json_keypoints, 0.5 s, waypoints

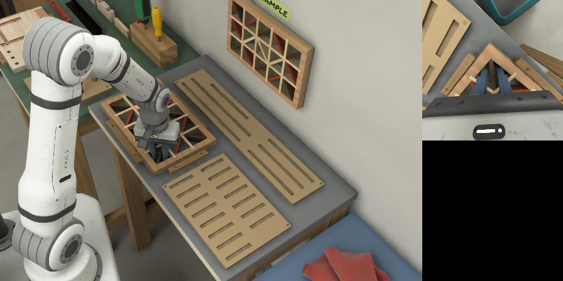R 357 255 14, 1 0 -100, -87 49 0, 20. Camera 195 -602 1049, 23 62 -75, 94 -34 0
{"arm": {"points": [356.3, 254.2, 133.7, 374.4, 244.9, 13.8, 339.7, 264.5, 13.7]}}

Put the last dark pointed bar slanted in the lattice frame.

{"arm": {"points": [356.9, 255.9, 198.0, 392.0, 235.9, 78.2, 322.5, 275.2, 77.8]}}
